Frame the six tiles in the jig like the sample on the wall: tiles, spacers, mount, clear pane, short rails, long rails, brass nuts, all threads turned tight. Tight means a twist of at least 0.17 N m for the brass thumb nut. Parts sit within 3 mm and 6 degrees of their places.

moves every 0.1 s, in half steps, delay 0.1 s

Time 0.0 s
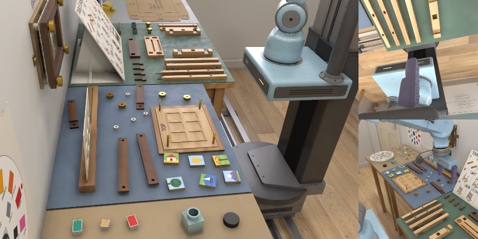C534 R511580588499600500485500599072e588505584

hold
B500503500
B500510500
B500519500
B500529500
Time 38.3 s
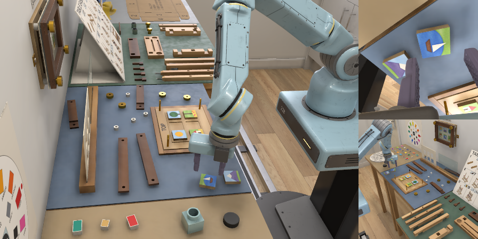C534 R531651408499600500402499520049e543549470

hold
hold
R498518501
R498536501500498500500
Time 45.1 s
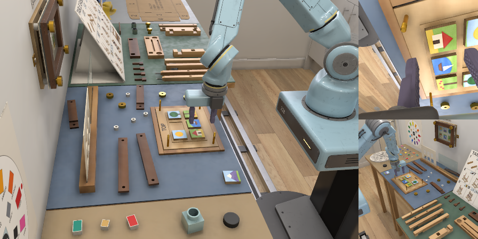C534 R530646453499600501401499487049e553537505

R542500401499504498500e484506424
R543500403500506500500e487508421
R541502404e489510420
R539506409500504500500e491516424
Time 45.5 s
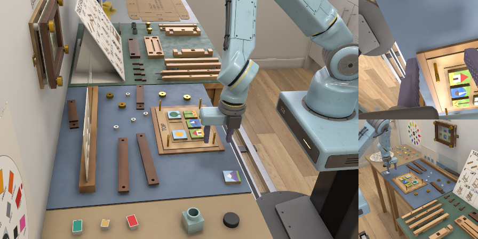C534 R540646431499600501400499490049e549538488

R534514419
R522526448498502501500
R508532477
R502522495
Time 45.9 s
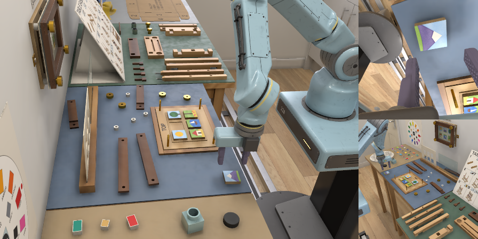C534 R546649414499600500400499493049e547542473

hold
R500500500500500500500
hold
hold
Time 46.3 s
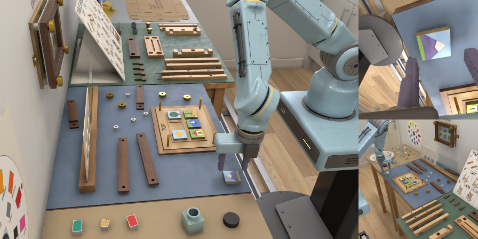C534 R547652414499600500400499493049e546544471

hold
R500518500
R501536502
R501536502
R500526500
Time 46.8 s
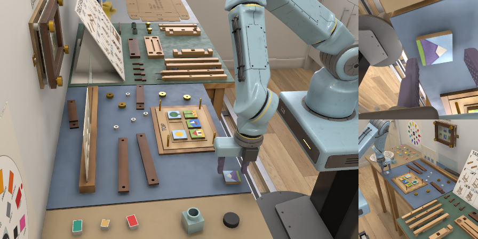C534 R547655414499600500400499493049e545546470

R497514499
hold
R498500501
R498498501499500498487
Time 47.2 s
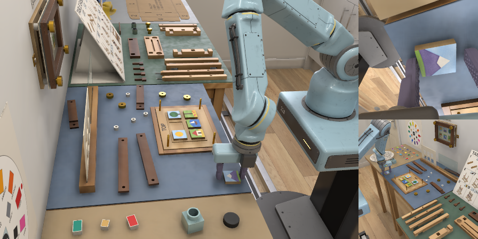C534 R546659414499600500400499493049e544548468

hold
R500500500500500500500
hold
R500500500500500500493
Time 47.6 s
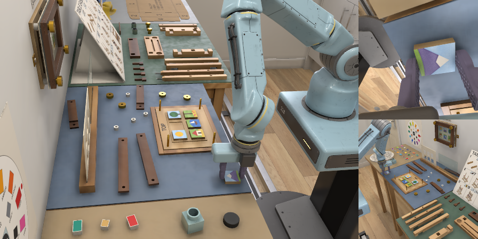C534 R546659414500600500400500493040e544548469

R500500500
hold
hold
R496470506
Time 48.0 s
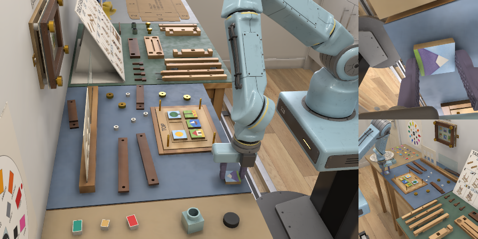C534 R546659414500600500400500493039e544548469

R488442518
R469448547499498503500e515466563
R449472572498496501500
R438490588498496501500
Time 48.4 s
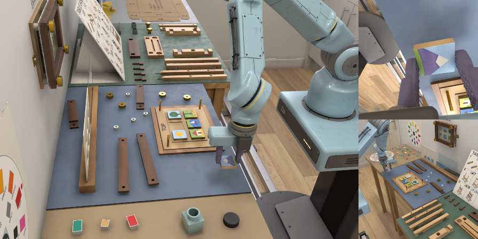C534 R541650421498600499400498492039e547542477

R437498590498496501500
R436500593497496503500
R438500592497496503500e505504582
R438500592499496503500e505510582
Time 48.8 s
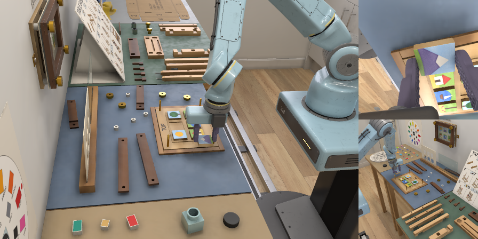C534 R528649441497600497401497489039e548541495

R437500590498496501500
R437502590496496501500
R443504583497496503500
R461516559
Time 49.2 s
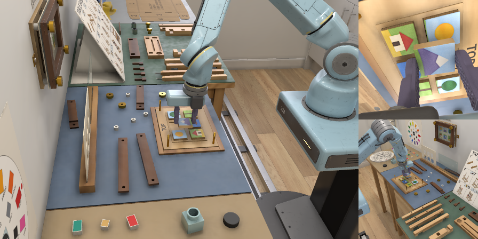C534 R514649461496600495401496486039e549544512

R483528526
R494522507
hold
hold
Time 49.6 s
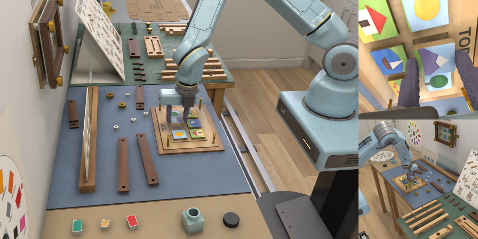C534 R510653467496600495401495485039e548547517

hold
R500508500500498500500
R500516500
R499516498
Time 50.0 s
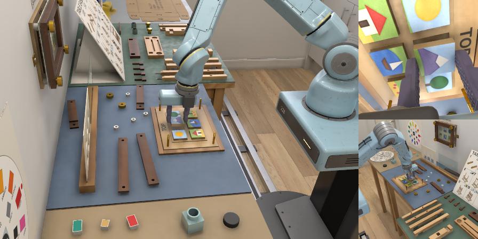C534 R511654467496600495401495484039e548547517

R500512500
R501506502
R503502503502500499500
R503500503503500497500
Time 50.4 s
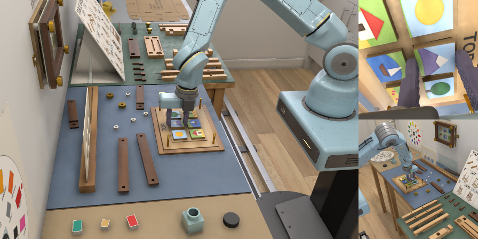C534 R511656467496600495401495484039e547549516

R500502500505500496500
R500502500507500495500
R500502500507500495500
R499502498506500498500
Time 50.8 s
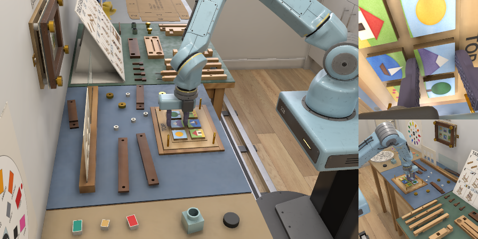C534 R511657467499600499401499484039e546549515

hold
R500500500500500500500
hold
R500500500500500500510
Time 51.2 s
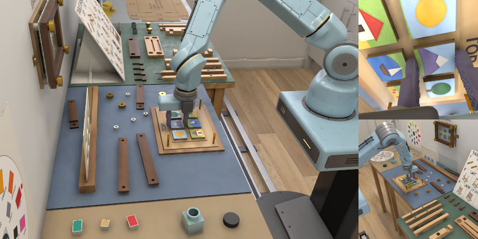C534 R511657467500600501401500484039e546549513

R502500499500500500506
Re500504506
R501500502
hold
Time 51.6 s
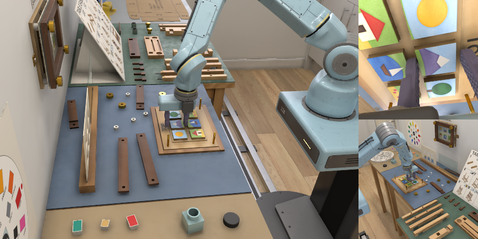C534 R511657467500600501401500484045e546550514

hold
hold
R500488500
R497476499
R487464501
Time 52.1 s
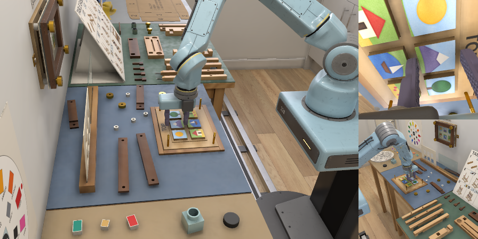C534 R511655467500600501401500484045e546549514

R471460503
R441472509
R415490513500500500478
R403500516
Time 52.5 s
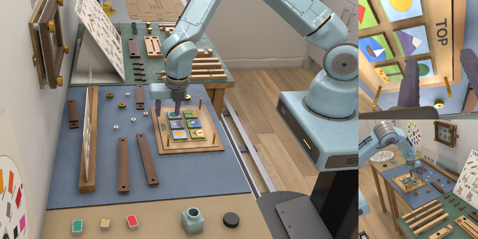C534 R501648469499600501401500484045e547548515

R403500516e468550496
R405502515
R413506514498502501500
R443514508
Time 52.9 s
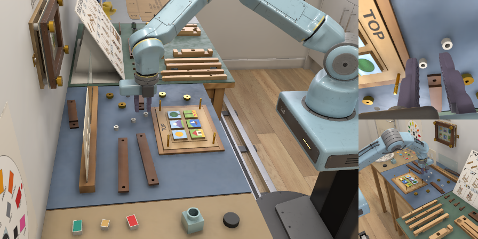C534 R480648472500600500401500484023e540558513

R474522504
R492516501
R498506501
hold
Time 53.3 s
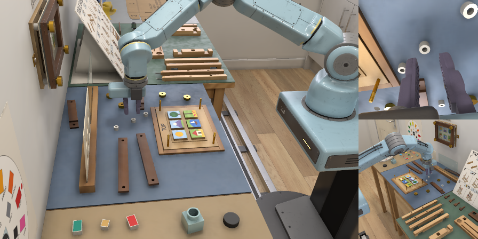C534 R475651473500600500401500485023e537564511

hold
R500518500
R500536500503500501500
R500538500
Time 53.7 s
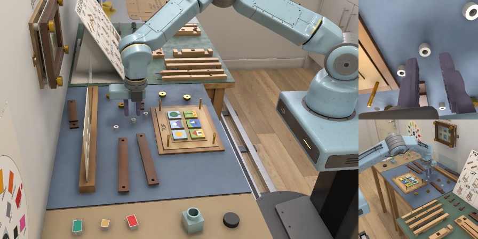C534 R475654473499600500401499485023e536565511

R500526500
R497512499
hold
hold
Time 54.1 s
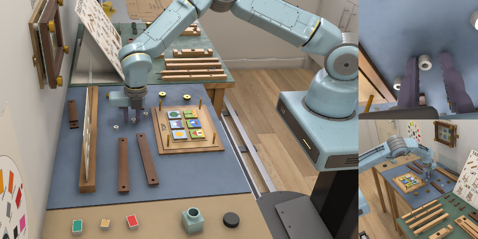C534 R474659473499600501401499485023e535569510

R500500500500500500487
hold
hold
hold
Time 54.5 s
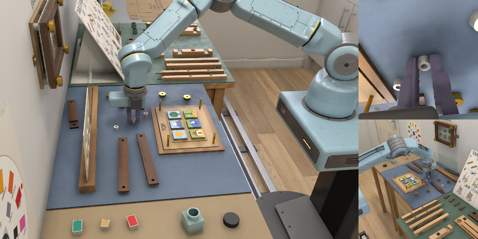C534 R474659473499600501401499485013e535569510

R500500500500500500496
hold
hold
hold
R503466501
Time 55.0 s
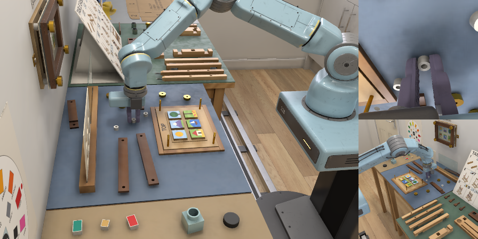C534 R474659473499600501401499485013e535569510

R508434503e520460513
R528424510
R547434520
R571452527
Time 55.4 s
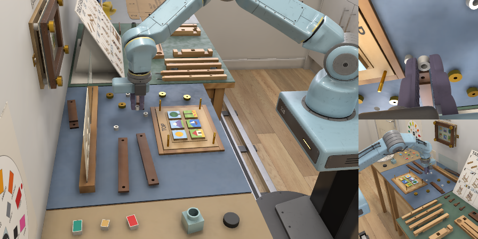C534 R478646474499600501401499485013e539561513

R590472535
R599490538
R605498540e558450548
R601500541
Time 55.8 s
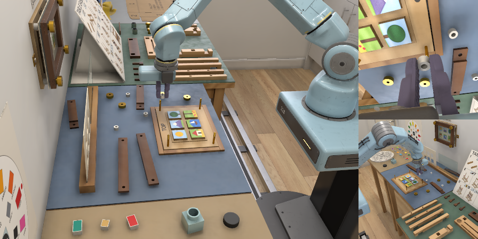C534 R498641482499600501401499485013e551546521

R603500540
R599502538
R592506536
R562518525e527488519
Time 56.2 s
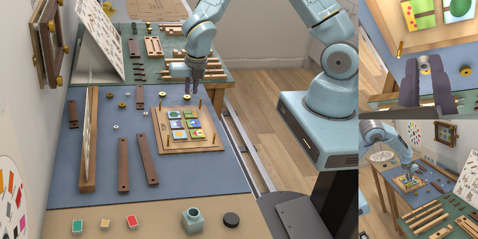C534 R520642490499600501401499485013e564536528

R528526510
R508520503
hold
R500502500
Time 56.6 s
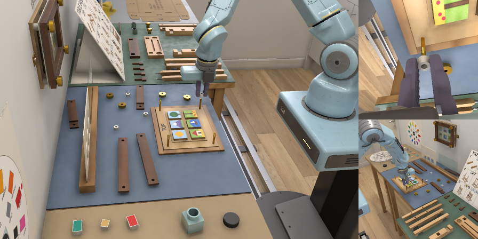C534 R527645493499600501401499485013e567535531

hold
hold
R499504498
R499508498
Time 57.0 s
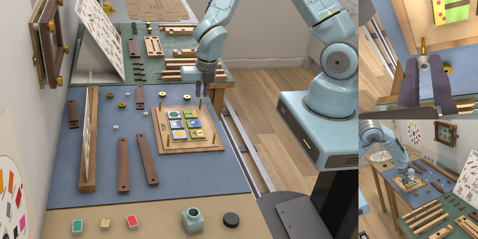C534 R527646493499600501401499485013e567535531

R498510501
R498512501
R500512500
R500500500
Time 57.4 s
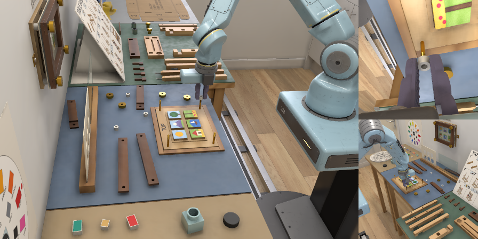C534 R526648493499600501401499485013e565536531

hold
hold
hold
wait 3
R501496502497500499500
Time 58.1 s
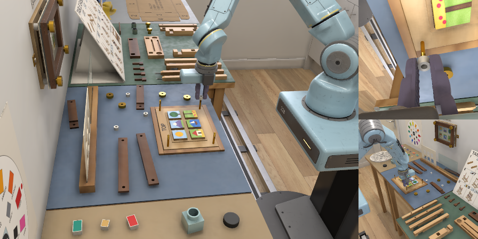C534 R526648493499600501401499485013e565536530

R501492502496500500500
hold
R499498498
hold
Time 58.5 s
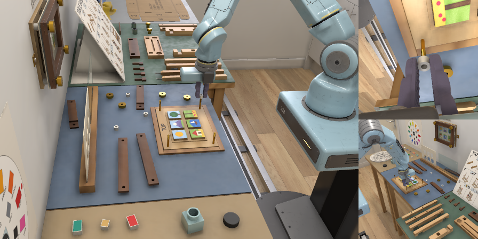C534 R527647493499600499401499485013e566536532

hold
hold
R500504500
R500508500
R500512500
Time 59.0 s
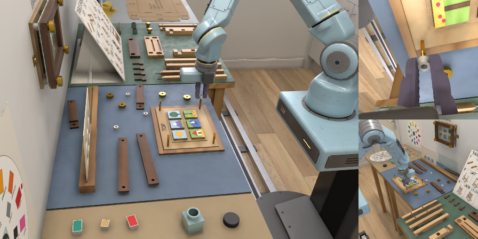C534 R526647493499600499401499485013e566536532

R500512500
R500512500
R500512500
R500512500
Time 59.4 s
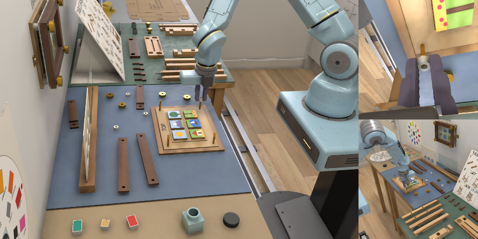C534 R526650493499600499401499485013e564538532

R500510500
hold
hold
hold
R500516500498500501500
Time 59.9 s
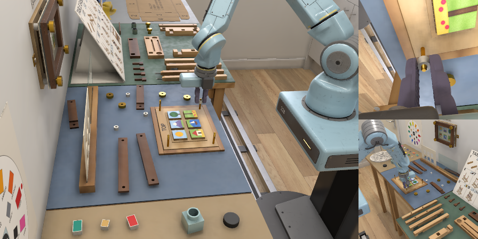C534 R526652493499600499401499485013e563539531

R500532500
R500530500497500499500
R502520499498500501510
R503510501500500500506
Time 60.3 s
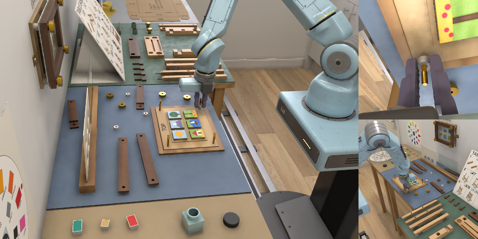C534 R526656493499600498401499485013e560542532

hold
hold
hold
hold
R500470500
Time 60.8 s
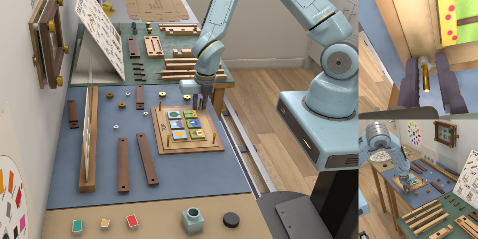C534 R527658493499600498401499485019e559543532

R498438501500502500504
R488424503500506500500e544462508
R473434507500514500500e533476508
R443460514500528500500
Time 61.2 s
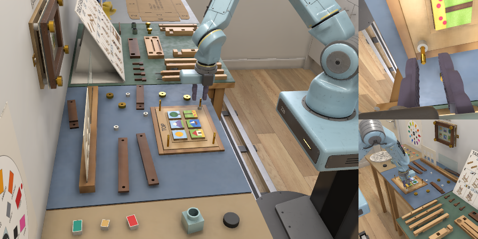C534 R526647493499600498401499487023e566537532

R416482521500540500500
R401498523501546497500
R400502525502548499500
R400500525502548499500
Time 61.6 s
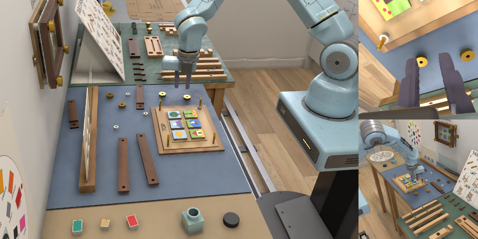C534 R510641497499600498401500514023e563539532

R401500527502548499500e455544490
R402502525502548499500
R402502525501548502500
R404504524503548501500
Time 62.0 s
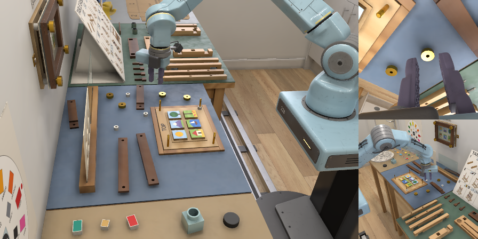C534 R488641503500600499413500549023e553549529

R408510524502546499500
R428528518502534499500
R451542513501524502500
R474544506501512502500
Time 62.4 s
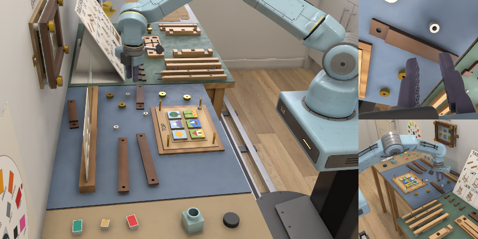C534 R469644508500600500433500574023e542561523

R488540503
R497522499500500500500
hold
hold
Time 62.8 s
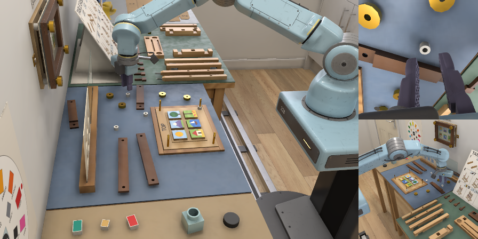C534 R465652509500600500437500578023e539568521

R501518502e499512507
R501536502e495524509
R501538502501502502500
R500526500
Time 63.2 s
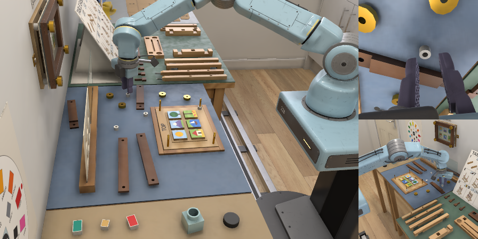C534 R465656509500600500437500578023e538571523

R498514501500500500500
hold
hold
R501498502
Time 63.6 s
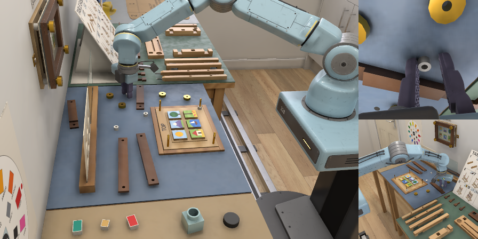C534 R465659509499600500437499578023e537573523

R499500503500500500488
hold
hold
hold
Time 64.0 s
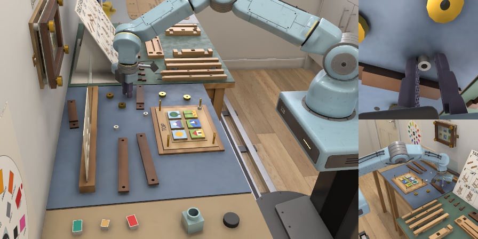C534 R465659510499600500437499578013e537573523

R500498500500500500496
hold
hold
hold
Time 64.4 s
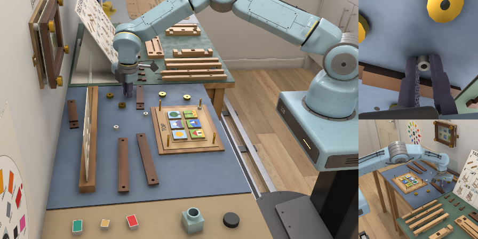C534 R465659510499600500437499578013e537573523

R501472497
R507442495500502500500
R516428487500508500500
R529434475500516500500
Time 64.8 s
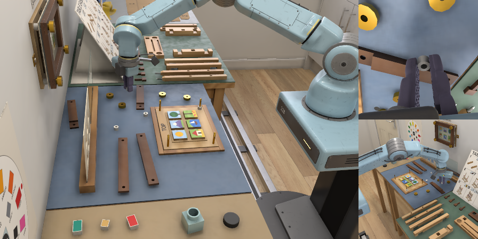C534 R466651509499600500439499579013e539568522

R546450460500526500500
R564464446500534500500e533432491
R572482438499538498500e532440487
R574496438499540498500e527448481
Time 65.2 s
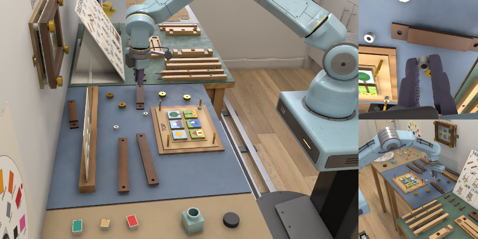C534 R477641499498600500457499590013e545554520

R572504438499538498500
R564508446500534500500
R540518465500522500500
R517524484499510498500
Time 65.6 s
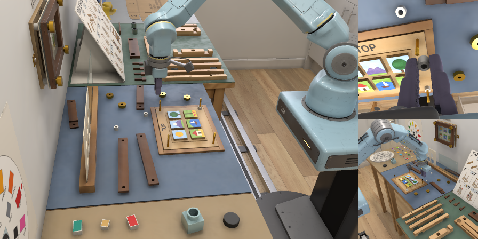C534 R492642487498600500482499598013e551543515

R505520496499504498500
hold
hold
hold
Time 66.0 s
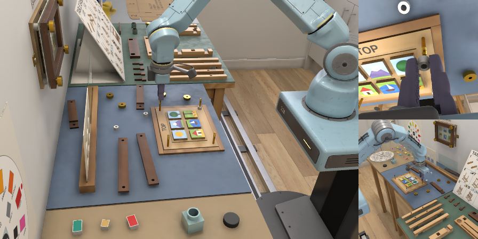C534 R493645485499600500485500599013e550544514

hold
R500504500
R498508501
R498512501
R500512500
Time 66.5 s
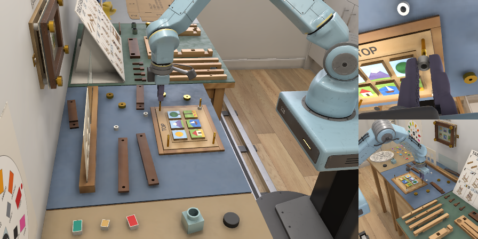C534 R493647486499600500485500599013e549544514

R500510500
R500510500501500502500
R501510502
R501510502
